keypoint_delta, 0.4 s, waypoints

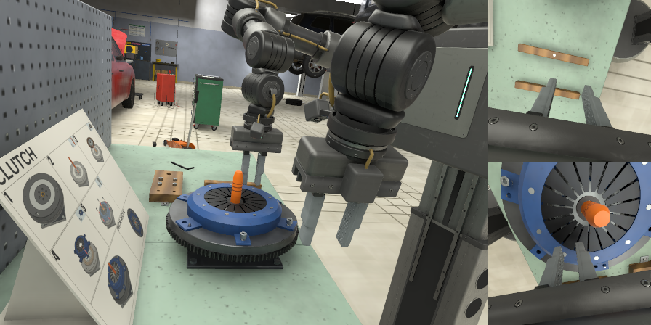R 47 261 738, 0 100 0, -99 0 -16, 20. L 125 194 373, -3 98 18, 99 1 15, 40. Base. Camera 406, 3 29 96, 99 -12 0

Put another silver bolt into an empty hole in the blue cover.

R388515605500500501500500501 L500500500 B500500500
